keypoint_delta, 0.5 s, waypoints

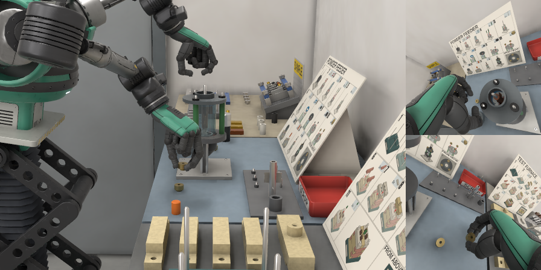R -42 389 1196, -2 100 0, 96 2 -28, 13, tips 15 31 125, 24 60 126, 7 59 125, -10 43 56, -22 42 50. L -14 235 1445, 0 100 1, -88 1 -48, 13, tips 17 -27 107, 18 -67 107, 6 -44 74, -10 -40 66, -22 -39 60. Base. Camera 475, 0 26 97, 100 -1 0

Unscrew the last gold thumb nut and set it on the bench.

R482568488513500496487500504t502521493i498489496m499491496r500499500l501499501 L500516500504500502496500498t500500500i500500500m500500500r500500500l501500500 B500500500
